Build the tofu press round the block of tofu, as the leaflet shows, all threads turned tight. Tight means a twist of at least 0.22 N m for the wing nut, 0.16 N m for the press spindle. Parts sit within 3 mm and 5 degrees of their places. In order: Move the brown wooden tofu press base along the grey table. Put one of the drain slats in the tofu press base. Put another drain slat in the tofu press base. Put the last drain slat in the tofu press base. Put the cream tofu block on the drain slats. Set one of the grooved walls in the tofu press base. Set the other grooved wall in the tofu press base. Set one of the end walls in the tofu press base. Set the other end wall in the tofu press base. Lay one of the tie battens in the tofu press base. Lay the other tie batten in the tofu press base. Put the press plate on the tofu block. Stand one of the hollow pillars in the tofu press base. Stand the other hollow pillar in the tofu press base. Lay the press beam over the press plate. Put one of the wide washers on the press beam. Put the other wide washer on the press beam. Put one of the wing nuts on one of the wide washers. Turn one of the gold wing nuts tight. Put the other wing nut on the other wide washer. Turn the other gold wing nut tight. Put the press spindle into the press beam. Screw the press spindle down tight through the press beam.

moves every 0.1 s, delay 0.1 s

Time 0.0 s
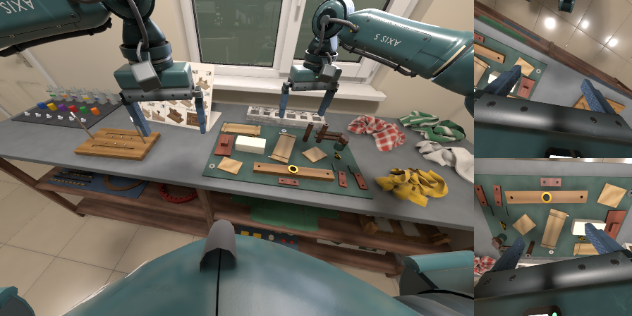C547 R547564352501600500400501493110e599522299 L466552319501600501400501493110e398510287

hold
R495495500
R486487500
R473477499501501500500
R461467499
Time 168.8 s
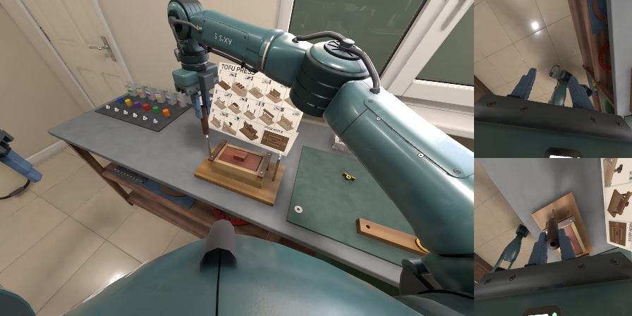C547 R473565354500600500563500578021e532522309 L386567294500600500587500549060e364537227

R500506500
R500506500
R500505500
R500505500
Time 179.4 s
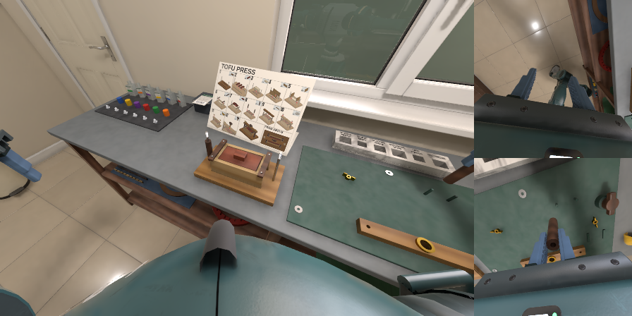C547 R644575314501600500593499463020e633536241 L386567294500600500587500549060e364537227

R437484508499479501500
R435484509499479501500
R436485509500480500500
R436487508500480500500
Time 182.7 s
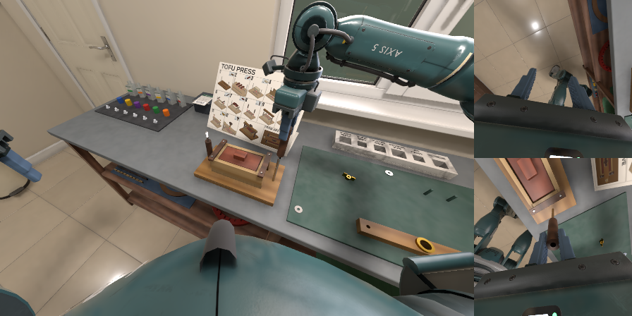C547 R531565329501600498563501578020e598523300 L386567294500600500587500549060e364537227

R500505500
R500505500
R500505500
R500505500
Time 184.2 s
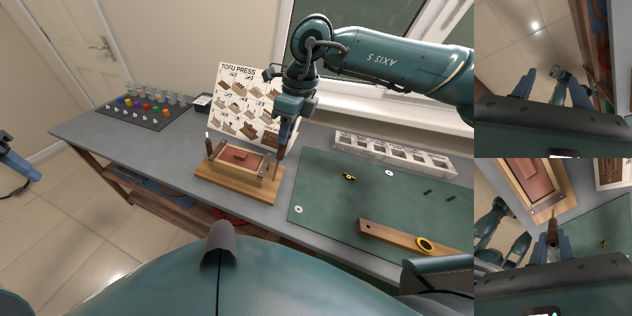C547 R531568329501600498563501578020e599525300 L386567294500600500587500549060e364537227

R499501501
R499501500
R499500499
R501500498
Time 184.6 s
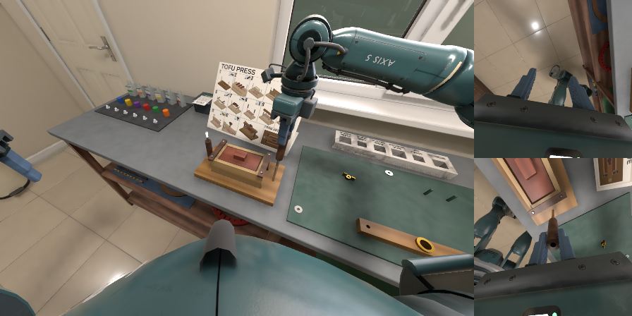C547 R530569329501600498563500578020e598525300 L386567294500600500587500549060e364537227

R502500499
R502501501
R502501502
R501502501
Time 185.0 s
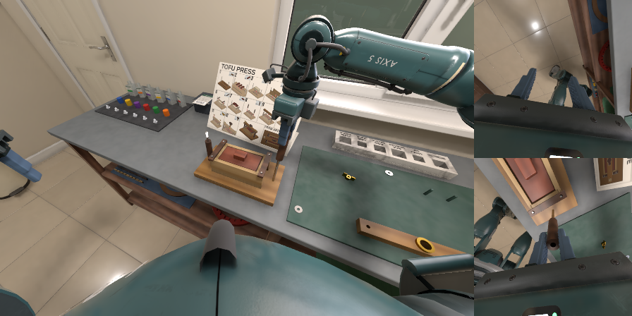C547 R531569328501600498563501578020e599525300 L386567294500600500587500549060e364537227

R500502500
R500502500
hold
hold
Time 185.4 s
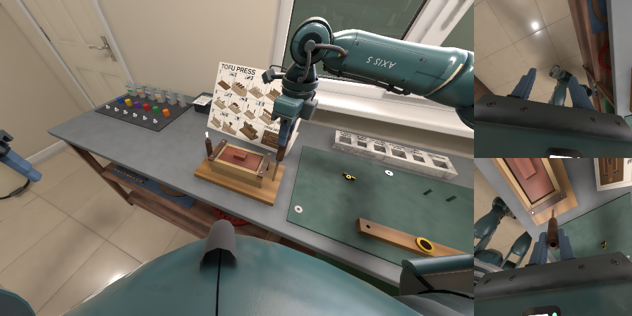C547 R531569329501600498563501578020e599526300 L386567294500600500587500549060e364537227

hold
R500509500
R500519500
R500525500
R500527500
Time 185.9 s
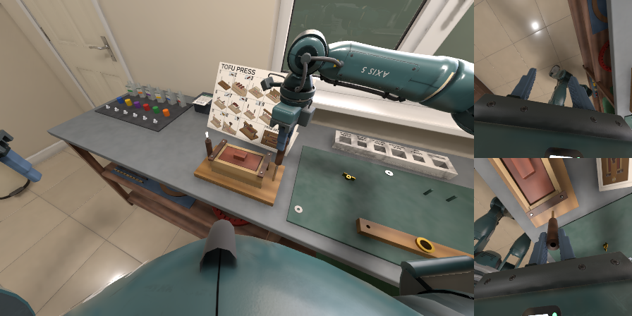C547 R531575328501600498563500578020e599527300 L386567294500600500587500549060e364537227

R500528501
R500528501
R500528501
R500526501
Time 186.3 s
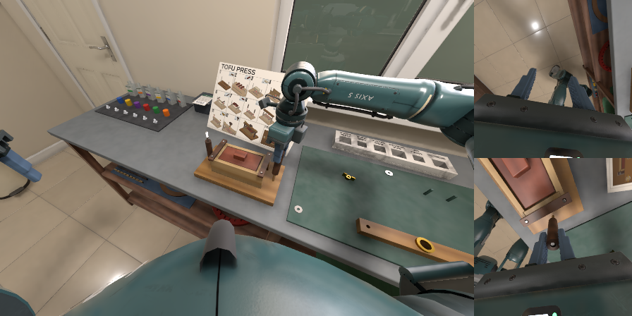C547 R530587328501600498563501578020e600533300 L386567294500600500587500549060e364537227

R500521501
R500515501
R500510500
R500507500
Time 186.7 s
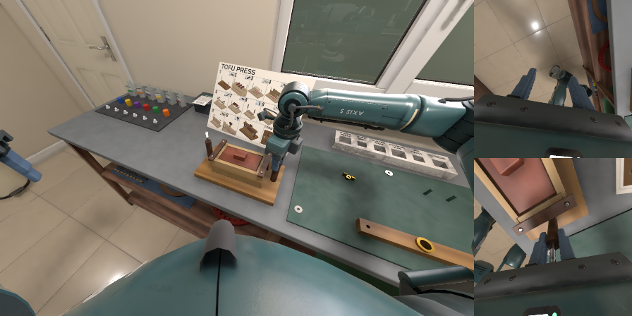C547 R530596328501600498563500578020e600538300 L386567294500600500587500549060e364537227

hold
hold
R500501500500500500514
R500500500
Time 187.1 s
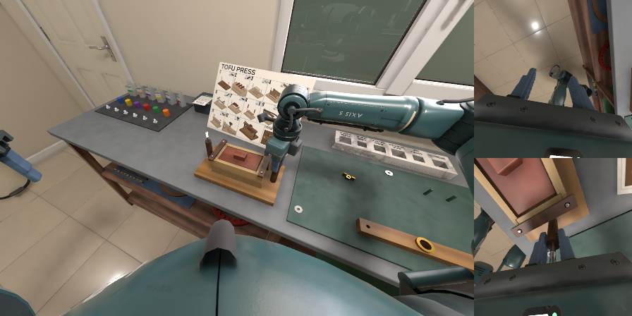C547 R530597329501600499563500578020e600538300 L386567295500600500587500549060e364537227

hold
hold
hold
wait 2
R500490500
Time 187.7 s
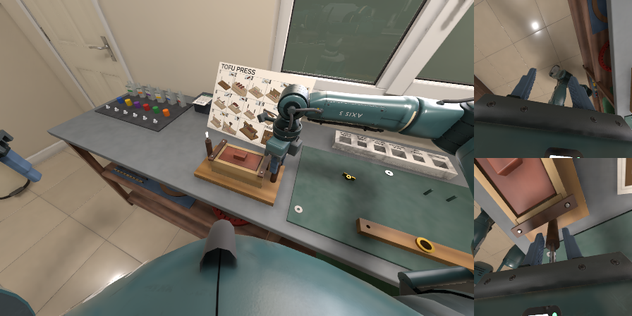C547 R530597328501600499563500578034e600538300 L386567294500600500587500549060e364537227

R500478500
R501466499e500481499
R504459498
R508465495500499500500
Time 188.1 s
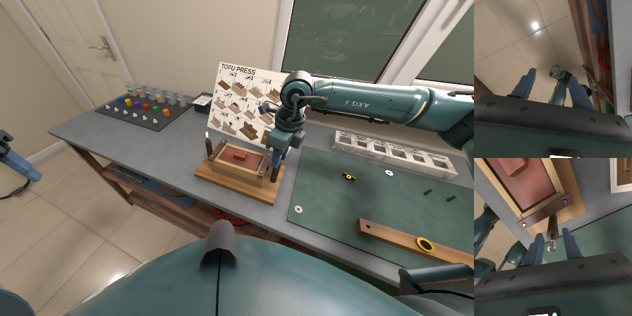C547 R531587328501600499563500578034e600533300 L386567294500600500587500549060e364537227

R513477492500498500518
R523493487500498500500
R533505481500497500500
R543513477500496500500
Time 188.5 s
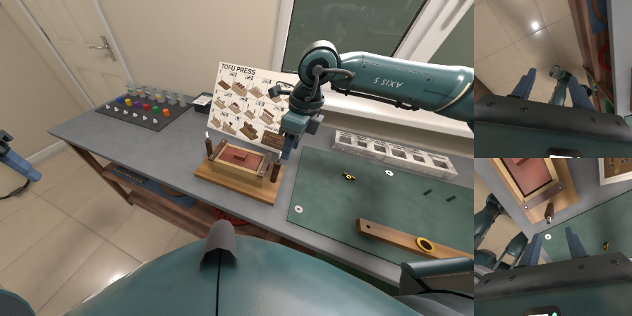C547 R537577325501600499561500579049e606529295 L386567294500600500587500549060e364537227

R550517476500495500500
R555518482500495500500
R558518488500495500500
R557517489500495500500
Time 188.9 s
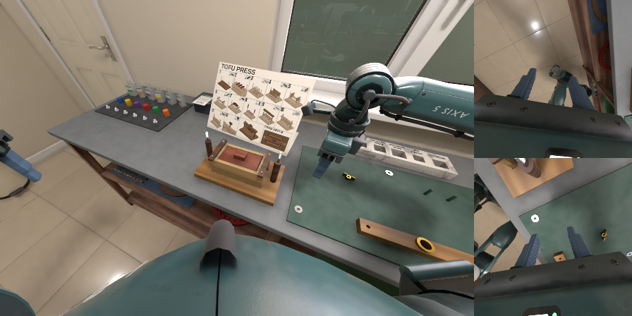C547 R558584315500600500556500583052e622535276 L386567294500600500587500549060e364537227

R558517487500495499500
R558516483500495499500
R556515479500496500500
R553514474500496500500
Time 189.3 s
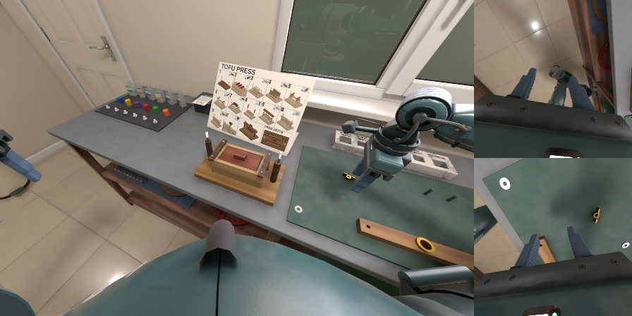C547 R587592308500600500548500587052e633538244 L386567294500600500587500549060e363537227

R551514469500496500500e501502442 Le500500499
R548515465500495499500e496503443
R544515462500495499500e491501444
R533514459500496500500e488498448
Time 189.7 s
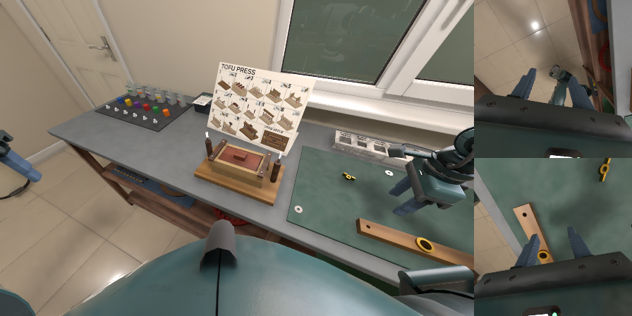C547 R607598296500600500543500590052e632538225 L386567294500600500587500549060e364537227

R524512460500496500500e486497453
R515509469e488499467
R509507480500498500500
R505504490
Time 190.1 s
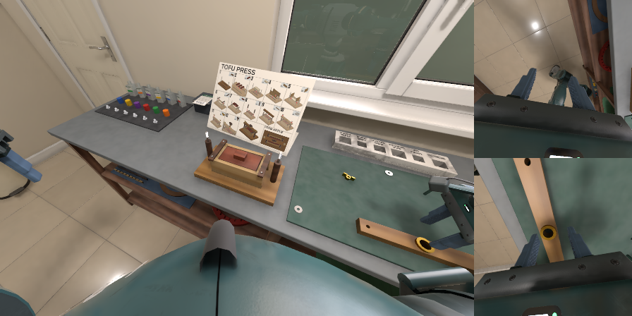C547 R618603279500600500538500592052e626538205 L386567294500600500587500549060e364537227

R501501497
hold
hold
R499508500
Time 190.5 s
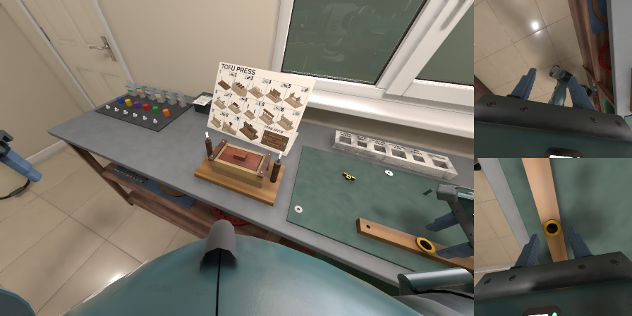C547 R619604276500600500537500593052e625537202 L386567294500600500587500549060e364537227

R499517500500501499500
R499521499
R499522499
R500518500
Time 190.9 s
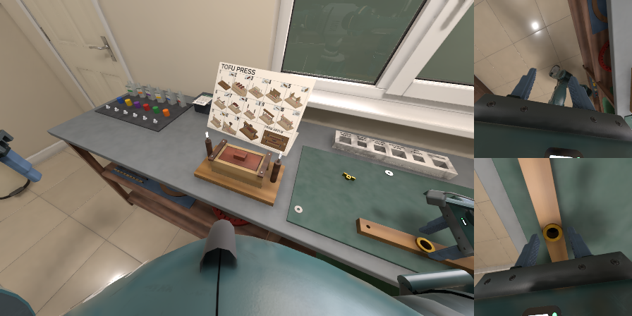C547 R619610276500600500538500593052e626537203 L386567294500600500587500549060e364537227

R500513501
R500507500
hold
hold
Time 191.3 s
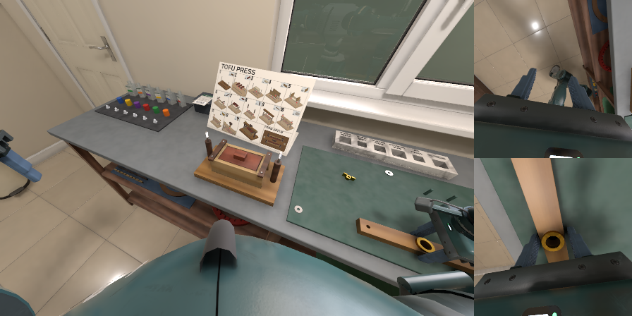C547 R619616276500600500538500593052e627536205 L386567294500600500587500549060e364537227

R500499500500500500460
R500499500500500500460
R500500500500500500460
R500500500500500500460e500504499
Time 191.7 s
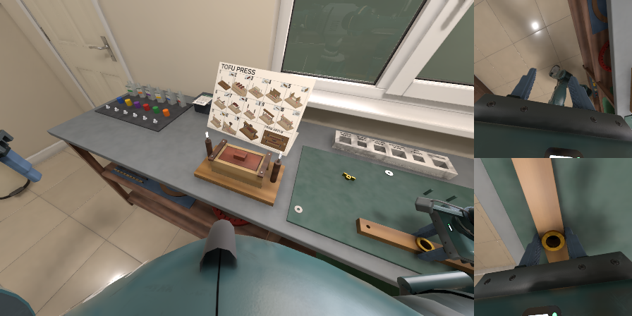C547 R619616276501600500538500592040e626536205 L386567294500600500587500549060e364537227

hold
hold
hold
R498491502
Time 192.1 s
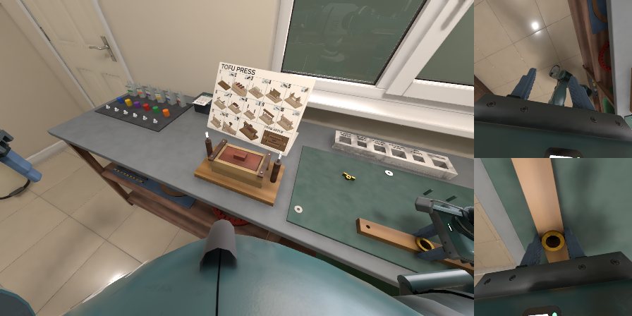C547 R619616276501600500538500592040e626538205 L386567294500600500587500549060e364537227

R496481507
R492474519
R487472532
R479472539e513505540
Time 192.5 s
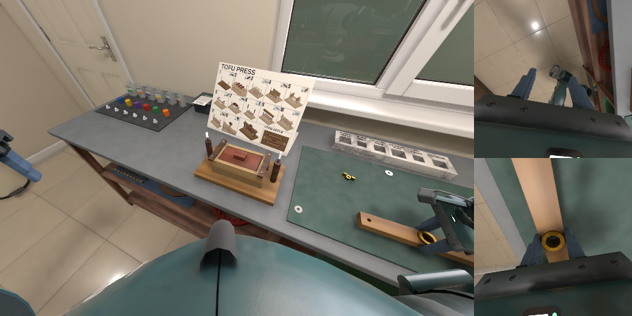C547 R617609280501600500538499592040e627537207 L386567295500600500587500549060e364537227

R471471540500501501500e511507547
R464471536
R459471534
R455471530
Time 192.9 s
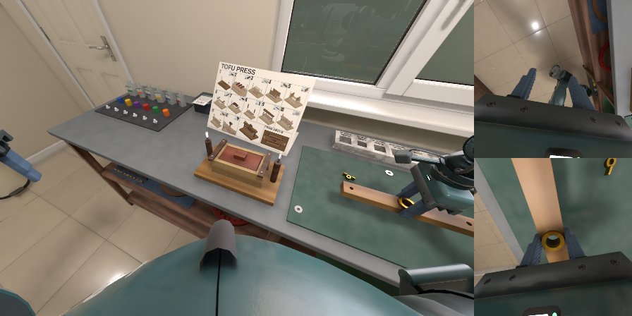C547 R605596297500600500539500592040e632539227 L386567294500600500587500549060e363537227

R453471527
R450471523
R449472520
R449473515
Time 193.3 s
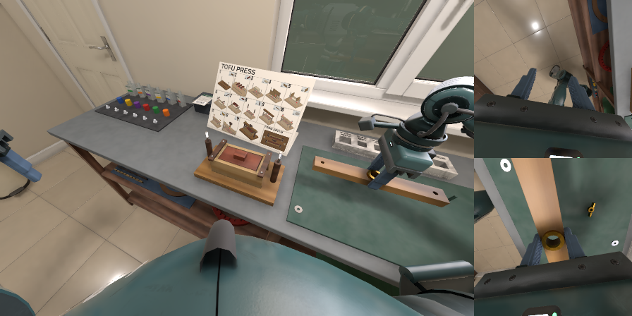C547 R584584309501600500539500592040e632537251 L386567294500600500587500549060e363537227

R448477511e480485549
R445486508
R443494508500501500500
R441499513
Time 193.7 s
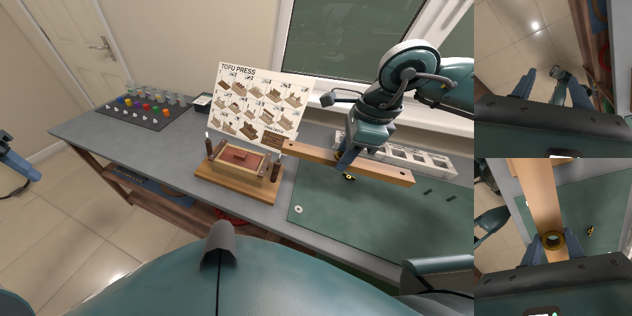C547 R558574315501600500539499592040e619530280 L386567294500600500587500549060e364537227

R441500519
R443500524500500501500
R445499528
R447499530500501501500e450493532
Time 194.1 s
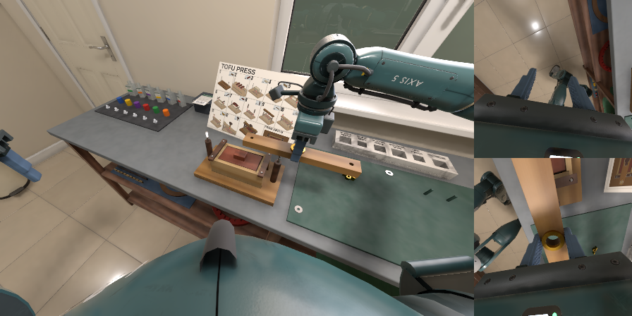C547 R532574324501600499540500592040e599528300 L386567294500600500587500549060e364537227

R448500530
R451500528
R457501525
R470504518
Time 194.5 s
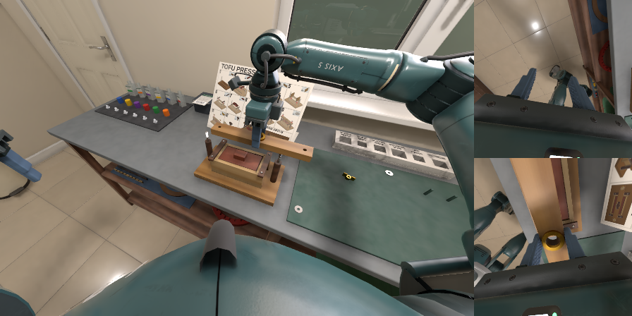C547 R512574335501600499541501591040e582526309 L386567294500600500587500549060e364537227

R481507512
R492505506
R499501502
hold
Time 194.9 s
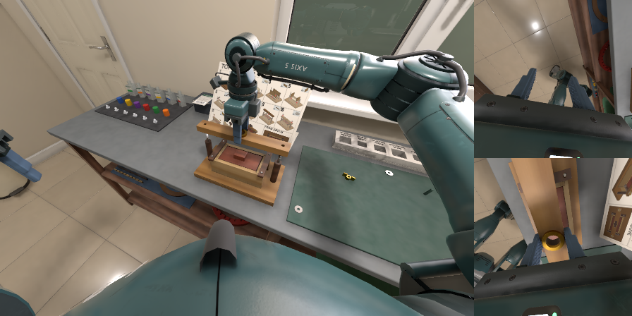C547 R502576341500600499541500591040e571527312 L386567294500600500587500549060e364537227

hold
hold
R501502501
R501504501
R501505501499500500500
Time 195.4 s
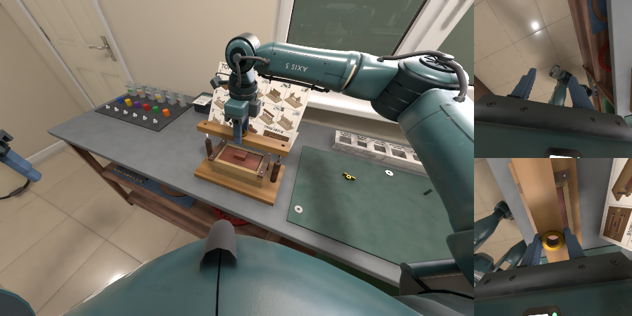C547 R502577341500600500541500591040e572527312 L386567294500600500587500549060e364537227

R501505501
R500505500
R500505500
R500499500
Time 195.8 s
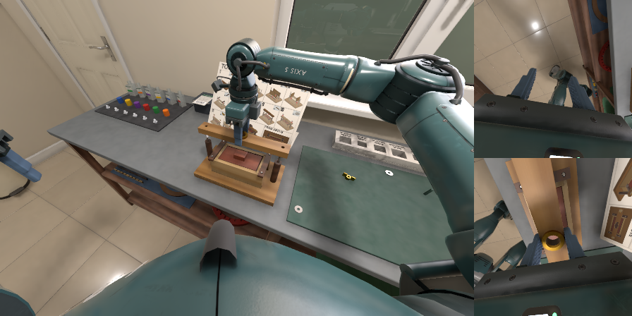C547 R503579342500600499541501591040e572528312 L386567294500600500587500549060e364537227

hold
hold
hold
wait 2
R501500499
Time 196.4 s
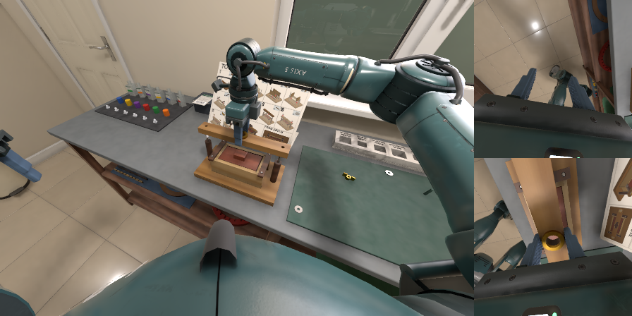C547 R503578341500600499541501591040e572528312 L386567294500600500587500549060e364537227

R501500498
hold
R500500501
R499501502
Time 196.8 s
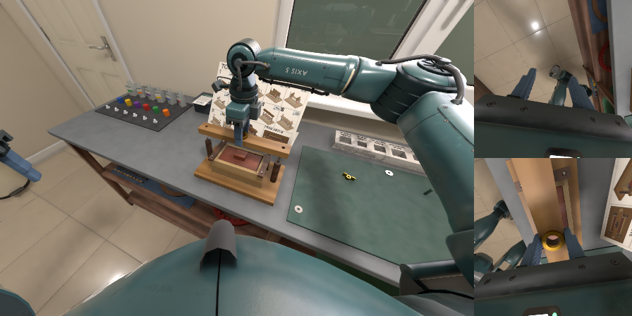C547 R503578341500600499541501591040e572528312 L386567294500600500587500549060e364537227

R497501501
R497501499
R498501498
R500501497500499500500
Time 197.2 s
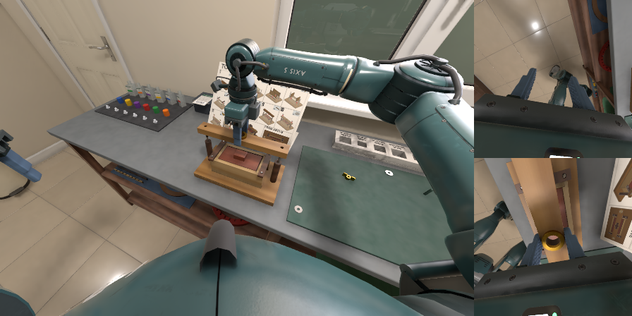C547 R502579341500600499541501591040e571528312 L386567294500600500587500549060e364537227

R501500498
R501501500
R501501501
R501501501
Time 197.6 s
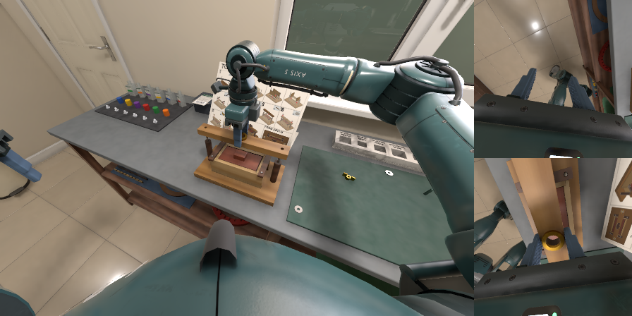C547 R502580341500600499540501592040e572529312 L386567294500600500587500549060e364537227

hold
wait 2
R500500500
R500503501
R500505500
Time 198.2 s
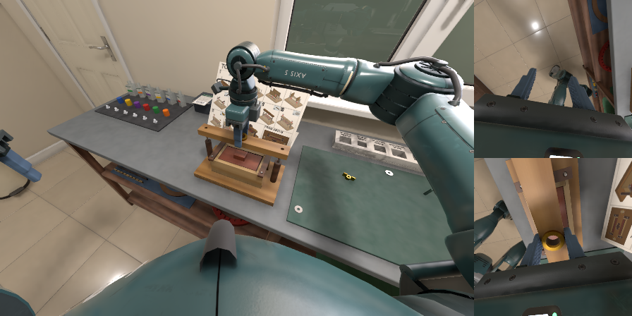C547 R502580341500600499540501592040e572529312 L386567294500600500587500549060e364537227

R500505500
R500505500
R500505501
R500505500
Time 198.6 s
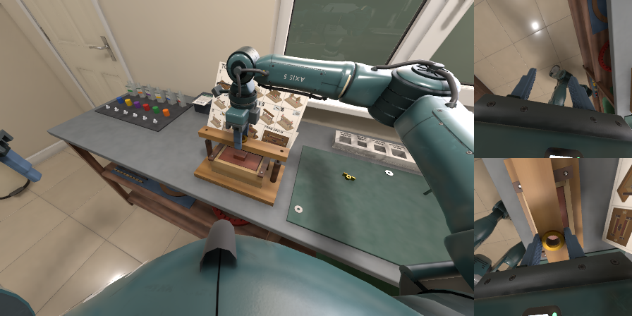C547 R502582341500600499540501591040e572530312 L386567294500600500587500549060e364537227

R500505500
R500505500
R500505500
R500505500
